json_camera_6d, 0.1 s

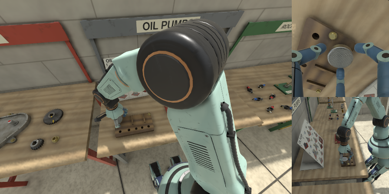R -163 133 625, 0 61 80, -18 -78 60, 62, tips 0 -39 147, 34 19 147, -34 20 146. Base. Camera 633, 0 -61 -79
{"arm": {"position": [-0.163, 0.133, 0.625], "rotation": [-0.983, 0.148, -0.111, -0.184, -0.781, 0.596], "gripper": 0.062, "thumb": [0.000, -0.039, 0.147], "index": [0.034, 0.019, 0.147], "middle": [-0.034, 0.020, 0.146]}, "base": [0.000, 0.000, 0.000]}

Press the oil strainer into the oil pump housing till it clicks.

{"arm": {"position": [-0.163, 0.133, 0.625], "rotation": [-0.983, 0.147, -0.111, -0.185, -0.782, 0.596], "gripper": 0.052, "thumb": [0.000, -0.034, 0.147], "index": [0.029, 0.016, 0.147], "middle": [-0.030, 0.018, 0.146]}, "base": [0.000, 0.000, 0.000]}
